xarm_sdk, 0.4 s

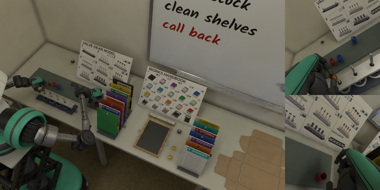R 539 -202 99, 1 1 -100, 97 -23 1, 31, tips 16 15 108, 16 79 108, 7 43 74, -10 40 66, -21 39 59. L 430 160 106, 5 -13 -99, -100 -3 -4, 3, tips 18 -33 107, 18 -56 109, 6 -45 63, -10 -42 56, -22 -41 51. Base. Camera -273 -937 1576, 54 25 -80, 46 -89 3
right.set_servo_cartesian([539.2, -202.0, 98.7, 179.7, -0.5, 76.5])
right.set_gripper_position(278)
right.move_thumb(15.7, 14.8, 107.8)
right.move_index(15.7, 79.2, 107.9)
right.move_middle(6.6, 43.3, 74.1)
right.move_ring(-9.6, 40.5, 65.7)
right.move_little(-21.2, 39.0, 59.4)
left.set_servo_cartesian([429.6, 159.5, 106.3, -177.5, -7.8, -88.4])
left.set_gripper_position(23)
left.move_thumb(17.9, -33.2, 106.7)
left.move_index(18.4, -56.3, 108.5)
left.move_middle(6.3, -45.2, 62.6)
left.move_ring(-10.1, -42.2, 56.0)
left.move_little(-21.8, -41.5, 50.7)
base.move(0.0, 0.0, 0.0)

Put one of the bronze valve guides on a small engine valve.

right.set_servo_cartesian([539.3, -202.0, 98.6, 179.7, -0.5, 76.5])
right.move_thumb(15.5, 14.8, 107.9)
right.move_index(15.2, 79.2, 107.9)
right.move_middle(6.6, 43.3, 74.2)
right.move_ring(-9.6, 40.5, 65.8)
right.move_little(-21.0, 39.0, 59.4)
left.set_servo_cartesian([429.3, 160.4, 74.0, -177.4, -7.8, -88.0])
left.set_gripper_position(0)
left.move_thumb(18.2, -35.9, 104.0)
left.move_index(19.5, -49.9, 105.2)
left.move_middle(6.3, -44.8, 62.8)
left.move_ring(-10.2, -42.5, 55.7)
left.move_little(-21.3, -41.1, 51.6)
base.move(0.1, 0.2, 0.0)
